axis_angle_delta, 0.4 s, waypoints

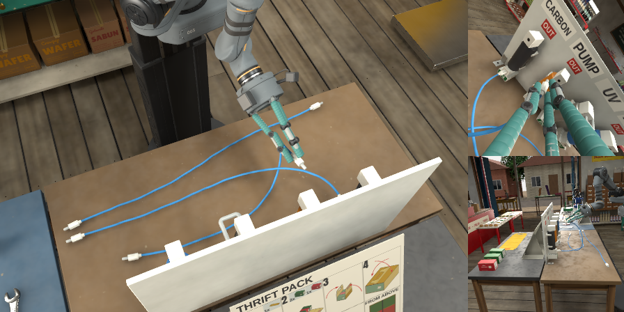R 611 3 293, 91 2 -41, 41 2 91, 21. Base. Camera 987 -415 1201, -42 28 -86, 53 85 1

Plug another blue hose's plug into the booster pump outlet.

position: 2.2 -2.5 -0.4; rotation: 0.01 0.00 -1.00 10.9; gripper: 0.0
base: 0.0 0.0 0.0
